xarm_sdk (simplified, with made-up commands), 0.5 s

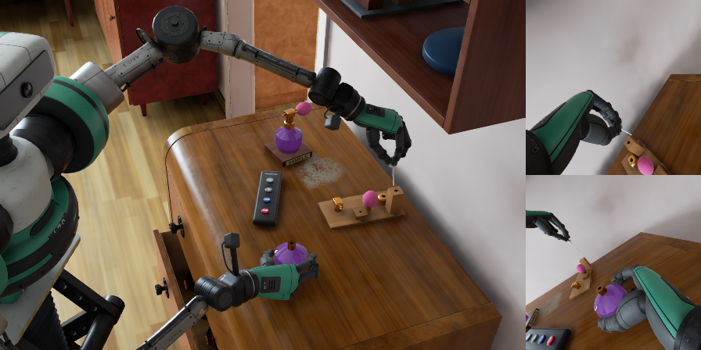R 512 199 41, 5 92 -39, 100 -5 1, 74, tips 15 4 125, 24 94 126, 6 93 125, -10 40 65, -21 39 58. L 697 397 188, 29 2 -96, -95 -4 -29, 0, tips 16 -39 124, 23 -50 124, 6 -56 125, -10 -42 57, -22 -41 52. Base. Camera 649 -733 1020, -16 76 -63, 98 21 0
right.set_servo_cartesian([512.0, 198.7, 41.3, 177.9, -66.9, 89.1])
right.set_gripper_position(659)
right.move_thumb(15.0, 4.1, 125.1)
right.move_index(23.7, 94.3, 126.1)
right.move_middle(5.9, 92.7, 125.3)
right.move_ring(-9.7, 40.5, 65.1)
right.move_little(-21.0, 39.1, 58.4)
left.set_servo_cartesian([696.9, 397.4, 187.7, -162.9, 0.3, -87.4])
left.set_gripper_position(0)
left.move_thumb(15.8, -38.6, 123.7)
left.move_index(22.5, -50.4, 124.4)
left.move_middle(5.5, -55.6, 125.2)
left.move_ring(-9.9, -41.9, 56.9)
left.move_little(-21.8, -41.3, 51.6)
base.move(0.0, 0.0, 0.0)

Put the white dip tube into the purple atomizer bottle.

right.set_servo_cartesian([512.3, 198.7, 41.2, 177.9, -66.8, 89.1])
right.set_gripper_position(731)
right.move_thumb(15.1, -1.9, 124.5)
right.move_index(23.5, 95.7, 125.5)
right.move_middle(6.0, 96.3, 125.3)
right.move_ring(-9.7, 40.2, 65.8)
right.move_little(-21.1, 39.1, 59.2)
left.set_servo_cartesian([606.6, 305.0, 186.8, -162.9, -0.5, -111.9])
left.move_thumb(14.8, -47.6, 120.7)
left.move_index(22.5, -47.4, 123.4)
left.move_middle(5.5, -49.6, 122.2)
left.move_ring(-9.9, -43.0, 55.8)
left.move_little(-21.8, -42.3, 50.5)
base.move(0.1, -0.1, 0.0)
